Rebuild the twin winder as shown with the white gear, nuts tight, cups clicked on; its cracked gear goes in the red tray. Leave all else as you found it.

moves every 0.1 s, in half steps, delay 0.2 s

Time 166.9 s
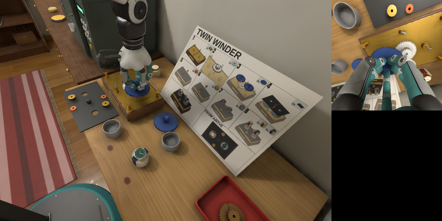C549 R480600366500600500561500579016t500485647i516495646m510513647r491513647l485495647e446452323

R499508499
R497510497
R499510496
R500508497
R499508499
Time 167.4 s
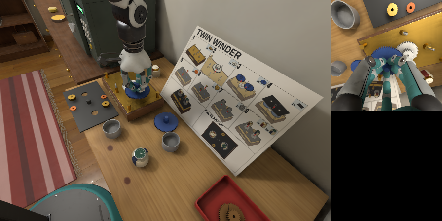C549 R480604365500600500561500579016t500485647i516495646m510513647r491513647l485495647e446454324

R499510499
R500510497
R500508497t500506497i493501497m493493496r506493496l508503496
Rt500501499i499500499m499499499r501499499l501501499
Rt500499500i501500500m500501500r499500500l499500500
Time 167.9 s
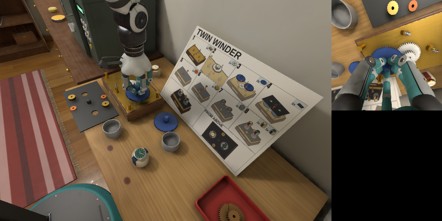C549 R480606366500600500561500579016t500485647i516495646m510513647r491513647l485495647e447456325

Rm500501500r499500500
Rt500499500m500501500r500501500
Ri501500499m501501499r500501499l499500499
Rt500496499i504498499m502503499r498503499l496499499
Rt500493499i508497499m504506499r496505499l492497499
Rt500492500i508497501m504506500r495506500
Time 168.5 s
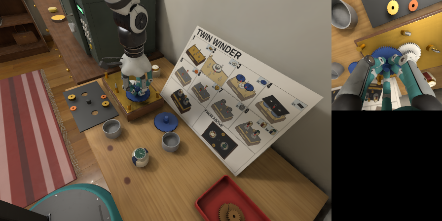C549 R480606366500600500561500579020t500482647i518495646m511515647r490515647l483495647e447456325

Rt500495500i505498501
Ri501500501m501502500
hold
hold
hold
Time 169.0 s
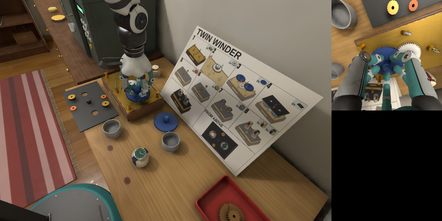C549 R480606366500600500561500579036t500474647i525492647m515521647r484521647l475492646e447456325

R499490499
R499478499
R497464497
R502456493t500502500i498500500m499498500r501498500l501500500
R519450483t500502499i497501499m498497499r502497499l502501499
R537452467t500506498i492502497m495494497r505493497l507502497
R561474448t500501500i499500500m499500500r501500500l502501500
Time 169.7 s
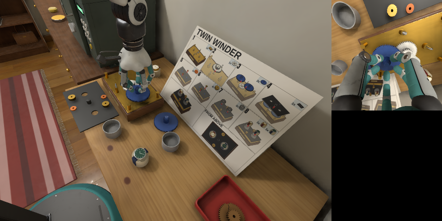C549 R481597364500600500561500579033t500476646i523492647m514520647r485520647l476492646e446449321

R578500434t500499501m501501501
R584524428
R579536432
R564552446i501500500
R545562460
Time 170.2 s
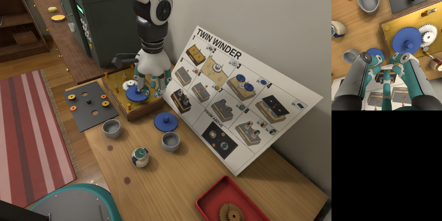C549 R499598350499600500561500579031t500476647i522493646m514519646r487519646l478493646e457452312

R523554477
R508538491
R500518497
hold
R499498499
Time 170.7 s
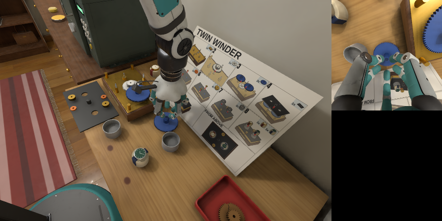C549 R508611343499600500561500579031t500476647i523493646m514519647r486519647l478493646e464462311

hold
hold
R499510499
R499522499
R500532497
R500536497
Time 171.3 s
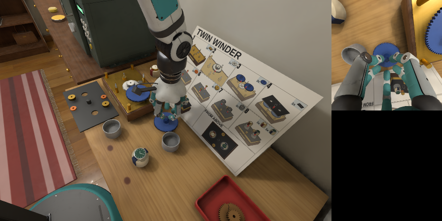C549 R507613343499600500561500579031t500476647i523493646m514519647r486519647l478493646e465464312

R497532497
R499520499t500502500i499500500m499499500r501499500l501500500
R500510497t500505500i496501500m497496500r503496500l504501500
R500504497t500505500
Rt500505500i496502500m497496500r503496500l504501500
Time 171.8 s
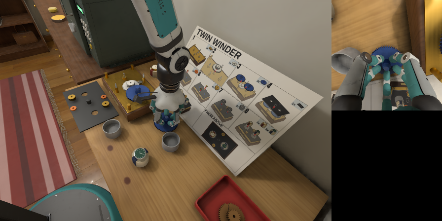C549 R508621344500600500561500579030t500477647i522493646m514518647r487519647l478493646e467470313

Rt500505500i495502500m497496500r503496500l504501500
Rt500505500m497496500r503496500l504501500
Rt500501500i495501500m499499500r503495500l504502500
Rt500503498i498501498m498497498r501497498l502501499
Rt500506496i493502496m495493495r504494495l506502496
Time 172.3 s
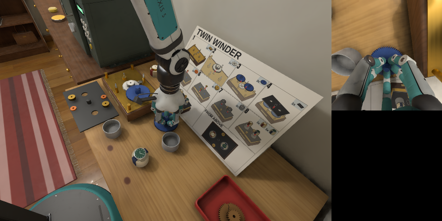C549 R508621343500600500561500579018t500483648i516495648m510514648r490514648l483494647e467470313

Rt500510495i489503493m492490493r507491493l510503494
Rt500510495i488504494m492489493r508489493l511504494
R497494497
R497478497i489503494
R499458499
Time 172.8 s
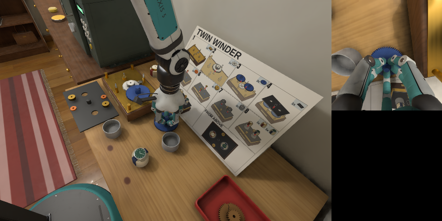C549 R508621343500600500561500579016t500484647i515496646m510513646r491513646l484495646e467470313

R499428499
R496404501
R482394516
R462404536
R443432559
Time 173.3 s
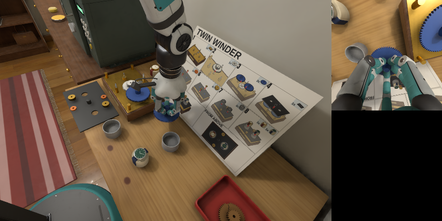C549 R506601345500600500561500579016t500484647i515496646m510513646r491513647l484495646e460454310

R429464574
R422486580
R419496583
R419500583
R417500582
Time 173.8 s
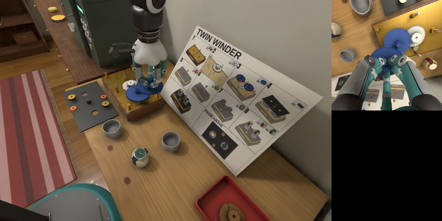C549 R485592367500600500561500579016t500484647i515496646m510513646r491513647l484495646e447448319

R417502582
R420506579
R432518568
R447530552
R471532528
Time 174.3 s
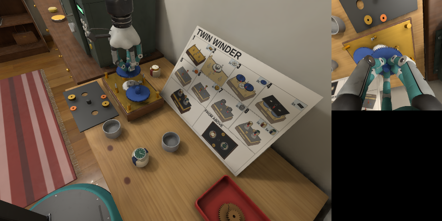C549 R465595388500600499561500579016t500484647i515496646m510513646r491513647l484495646e435452330

R491526508i489502494m492491494r509490493l511503494
R500512497
hold
hold
hold
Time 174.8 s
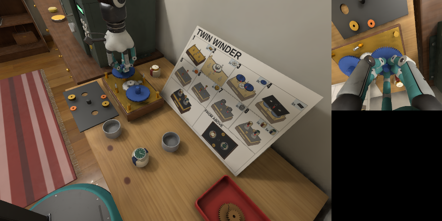C549 R463600390500600500561500579016t500484647i515495646m510513647r491513647l484495646e434457334

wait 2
R499500499
R499504499
R500508497
R499508496
R499508496
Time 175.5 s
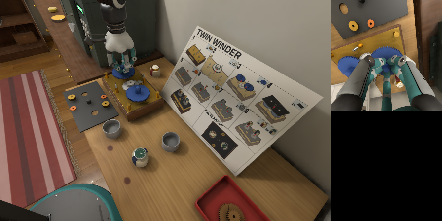C549 R463602391500600500561500579016t500484647i515495646m510513647r491513647l484495646e435458334

R499508499
R499510499
R499510499
R500508497
R500508497
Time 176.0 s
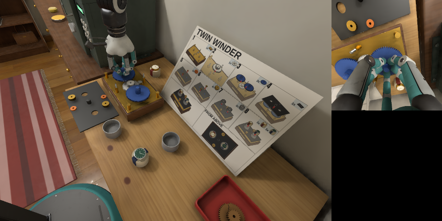C549 R463605390500600500561500579016t500484647i515495646m510513647r491513647l484495646e435460335

R500508497t500507497i491501496m494493496r506492495l508503496
R499504499t500502499i497500499m498498499r502497499l503501499
Rt500499500i501500500m500501500r500501500l499500500
Rr500501500
Rt500500499m500501499r500501499
Rt500499499i501500499m501501499r500501499l499500499
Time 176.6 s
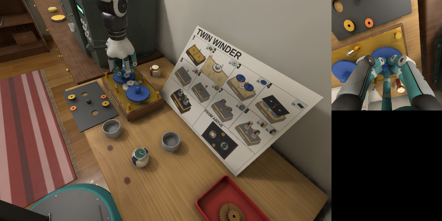C549 R463607390500600500561500579019t500483647i517495647m510514647r490514647l482494646e435462336

Rt500497500i503499500m502503500r498503500l497499500
Rt500492500i507497500m504505500r496506500l493498500
Rt500492500i507497500m504506500r495506500l492497500
Rt500495500i505498500l495498500
hold
R500498497
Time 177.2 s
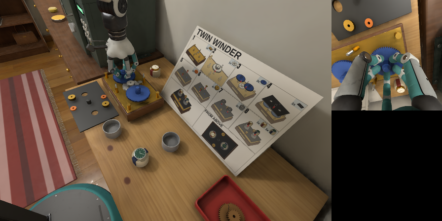C549 R463607390500600500561500579034t500474647i524492646m514520646r485520646l475492646e435462336

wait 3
R499488499
R497478497
R499464496
R496454496t500502499i499500500m499499500r501499500
R479448479t500503499i497501500m498498500r502497500l503501500
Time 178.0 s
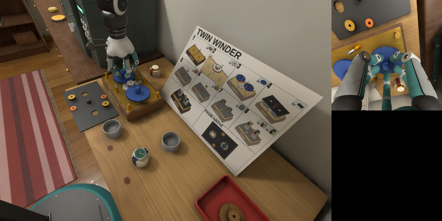C549 R463604390500600500561500579036t500474647i524492646m515521646r485521646l475491646e435459335

R454452460t500503499i496501499m498497499r502497499l503501499
R429474438t500500501i500501500m500499500r500499500l500500501
R411500424t500501501i500500501m500499501r500499501l501501501
R404520419t500502499i497501499m498497499r502497499l503501499
R410532422t500501500i499500500m499500500r501500500l501501500
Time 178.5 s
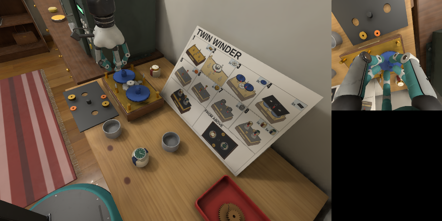C549 R449595378500600500561500579031t500476647i522493646m514519646r486519646l476492647e427445329

R425550433l501500500
R442564447m501501501
R466562468
R485546486500500500500
R496522496
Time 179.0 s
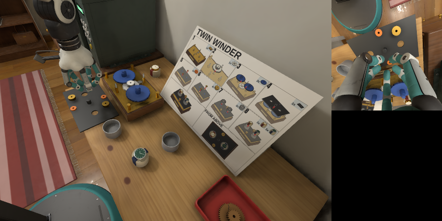C549 R431609363500600500561500579030t500477647i521493646m514519647r487519646l478493646e422449334

hold
R500498497
hold
hold
hold
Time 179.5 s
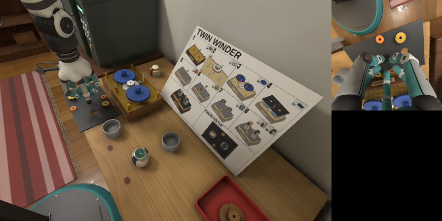C549 R431612363500600500561500579030t500477647i521493646m514519647r487519646l478493646e422451335

R500518497
R500536494
R500538494
R500526497
R500518497
R499512499t500502500i499500500m499498500r500499500l501501500
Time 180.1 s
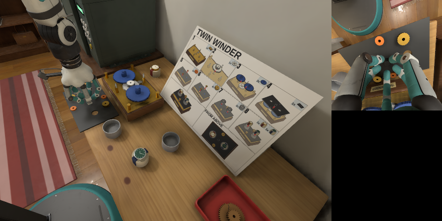C549 R431619363500600500561500579030t500477647i521493646m514519647r487519646l478493646e423458339

R499506499t500505500i496501500m497496500r502496500l504502500
Rt500505500m497496500l504502500
Rt500505500i496502500m496495500r503496500l505501500
Rt500505500i496502500m496495499r503496500l505501500
Rt500505500i496502500m496495499r503496500l505501500
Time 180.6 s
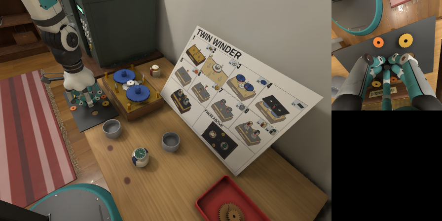C549 R431621363500600500561500579022t500482647i518494646m511515647r488516647l481494647e424459340

Rt500505500i496501500m499499499r503496500l505502500
Rt500501500i495501500r503496500l505502500
Ri500499500r501500500l505502500
Rt500504498i496501498m497496498r503496498l504501498
Rt500509496i491503494m494491495r506492494l509503494
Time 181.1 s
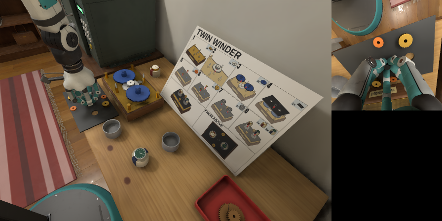C549 R431621363500600500561500579014t500486647i514496647m510513647r491512648l487496648e424459340

Rt500510495i488504493m492489494r507489493l510503493
Rm493490494r507490493
hold
Rl510503494
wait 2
Rt500509495i489504493m493489493r507490493l511503493
Ri488505493
Rr508489493
Rt500510495r508489492l512504493
hold
Rt500510494i487505492m492488492l512504492
R500490497r509488492l513504492
R500480497r509488491
R499460499t500511494i486506491m491487491r509487491l514504491
R499440499m491486491
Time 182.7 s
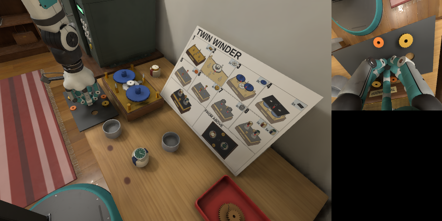C549 R431619362500600500561500579011t500488647i513496646m509512647r492511647l489496646e423458339

R499420499
R500412497
R504410499
R511414501
R529424509
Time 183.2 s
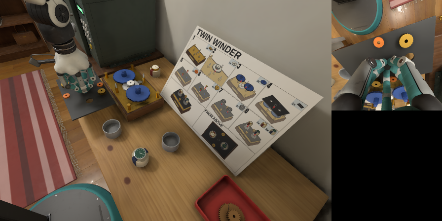C549 R432598363500600500561500579011t500488647i513496646m509512647r492511647l489496646e420442328

R547438517
R565462522500502500500
R575484527
R579502529
R579508529
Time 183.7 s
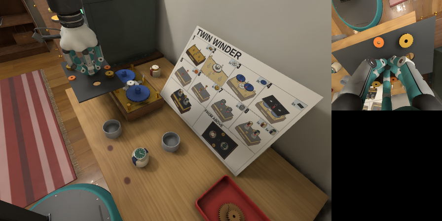C549 R445587368500600500561500579011t500488647i513496646m508512647r492511647l489496646e424436321

R579512526
R576514526
R569522524
R560526519r510488491
R539526514
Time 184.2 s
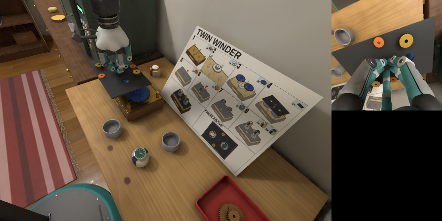C549 R467593377500600500561500579011t500488647i513496646m509512647r492511647l489496646e435446325

R518522505
R504512499
hold
hold
hold
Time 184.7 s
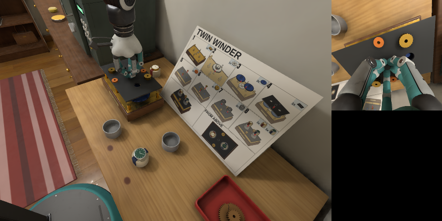C549 R471597378500600500561500579011t500488647i513496646m509512647r492511647l489496646e439452327

hold
R497498497
R499500496
R499502496
R500504497
R500508497
R500508497
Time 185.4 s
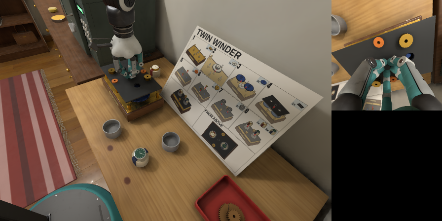C549 R471598378500600500561500579011t500488647i513496646m509512647r492511647l489496646e440453328

R499508499
R499506499
R497506497
R499508496
R500510497t501508496i489505494m494489493r508490493l510504494
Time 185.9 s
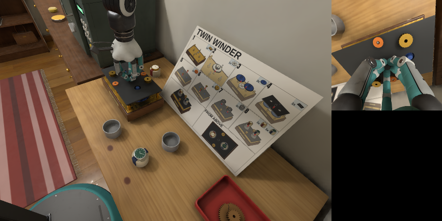C549 R471602378500600500561500579011t500488647i513496646m509512647r492511647l489496646e440455329

Rt500503499i496502498m498496498r503497498l503501498
Rt500499500i501500500m500501500r500501500l499500500
Rm500501500r500501500
Rm500501500r500501500
Rt500499499i501500499m501501499r500501499l499500499
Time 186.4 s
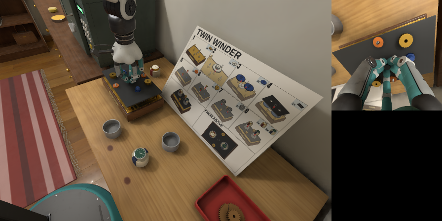C549 R471603378500600500561500579015t500486647i515495647m510514647r491512647l487496647e441456329

Rt500497499i503499499m502502499r498502499l497499499
Rt500492500i507498500m504505500r496505500l493498500
Rt500490500i509497500m505507500r494507500l490497500
Rt500492500r495506500l492497501
Ri504499501m502503500r497504500
hold
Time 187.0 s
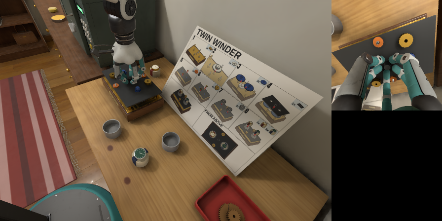C549 R471603378500600500561500579033t500475646i524492646m515520646r486519646l478493646e441456329

hold
Ri499500500l499500500
hold
R499496499
R497482497
R500468497500490500500t500498500i502499500m502502500r499502500l498499500
R506468495500456500500l497499500
R512476495500420500500t500498500i502499500r499502500
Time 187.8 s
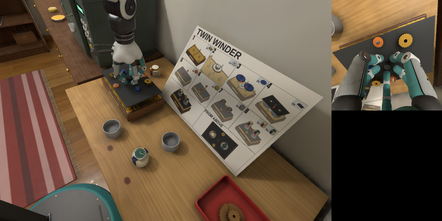C549 R471601378500600500561500579035t500474646i524492647m515520646r485520646l476492647e440453328

R516482494500404500500
R519486494500402500500
R522488494500402500500
R522488494500400500500
R520490493501400499500
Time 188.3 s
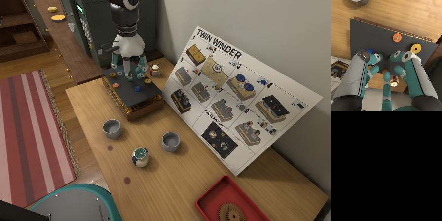C549 R476596377500600500480500598039t500472646i526491647m517522646r484522646l473491647e441452326

R522490491501402499500
R523490493499402499500
R523492493499400499500
R523494493500400500500
R522494491500402500500
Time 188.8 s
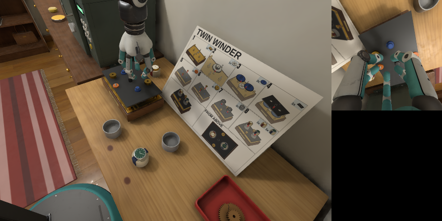C549 R482594376500600500414500551040t500472646i526491647m517522646r484522646l473491647e444452324

R523496493501402499500
R522498494501404499500
R516506494500414500500
R510510494500430500500
R504506496501460499500
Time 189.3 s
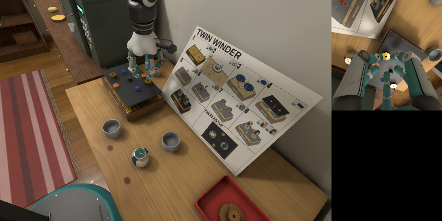C549 R488594375500600500407500465040t500472646i526491647m517522646r484522646l473491647e447453323

hold
hold
R500498497
hold
hold
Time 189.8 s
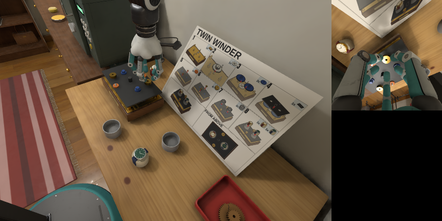C549 R489595374500600501418500443040t500472646i526491647m517522646r484522646l473491647e447454323

R499500499
R499512499
R500524500
R500530500
R500526500500500500500
R500520497
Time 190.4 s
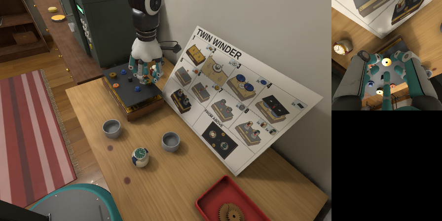C549 R489600375500600500418500443040t500472646i526491647m517522646r484522646l473491647e448457325

R500512497
R499506496
hold
hold
Rt500503500i496501500m498498500r502497500l503501500
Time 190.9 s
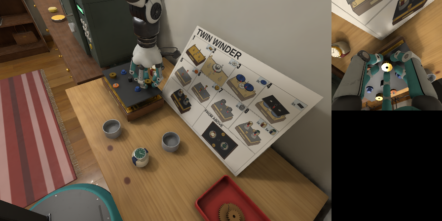C549 R489603375500600500418500443040t500472646i526491647m517522646r484522646l473491647e449460326

R499498499t500505500i495502500m497497500r503496500l505502500
R499500499i495502500m497497500
Rt500505500i495502500m497496500r503496500l505502500
Rt500505500i495502500m497496500r503496500l505502500
Rt500505500i494502500m497496500r503496500l505502500
Rt500505500i494502500m497496500r503496500l505502500
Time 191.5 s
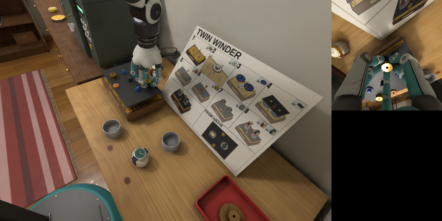C549 R489604375500600500418500443025t500480647i519494647m512517647r488517647l480494647e449460326

Rt500505500i499500499m499498500r500499500l505502500
Rt500501499i496501498m499498499r502497498l503501498
Rt500504497i491503495m496494496r505493495l508502495
Rt500507495i487504493m492490493r508489493l511504493
Rt500508495i486505492m492489493r508489493l512504493
Rm492490494
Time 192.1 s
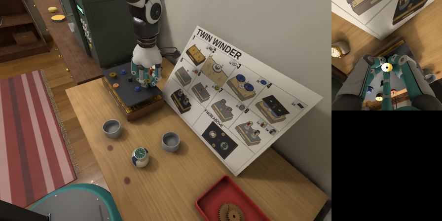C549 R489604375500600500418500443021t500483646i517495647m512516647r489515646l483494647e449460326

Rt500507497
Ri487504493l511505494
hold
hold
hold
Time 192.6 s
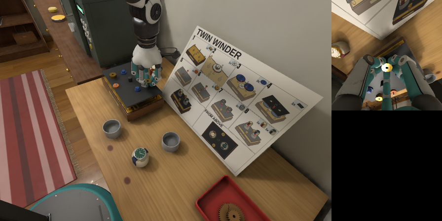C549 R489604375500600500418500443020t500483646i517495647m511515646r489515646l483494646e449460326

hold
hold
R499496496
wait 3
R500480497
R497464500
R491462514500496500500
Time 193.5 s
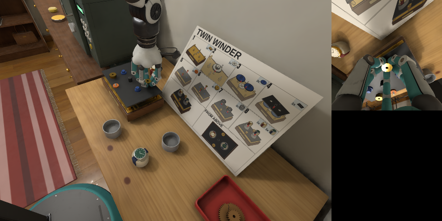C549 R489602375500600500418500443020t500483646i517495647m511515646r489515646l483494646e449459325

R484472530500492500500
R480486544500488500500
R477496550500486500500t500507496i487503493m491491494r509490494l511506494
R481508536500488500500
R489512518
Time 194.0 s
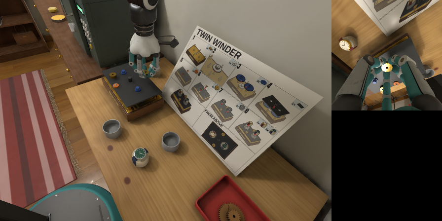C549 R485597384500600500423500436020t500483646i516495647m511515646r489515646l483494646e445458328

R497508503
R499502499
hold
hold
hold
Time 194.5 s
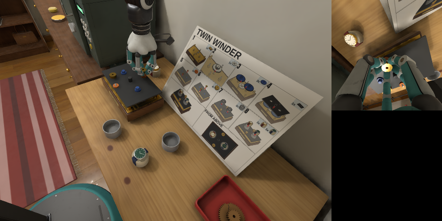C549 R484599386500600500425500434020t500484646i516495647m511515646r489516647l483495646e444460330

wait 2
R501498499
R504500502
R504502504
R501504501
R500508497
R499508496m490490493r508489493l511505494
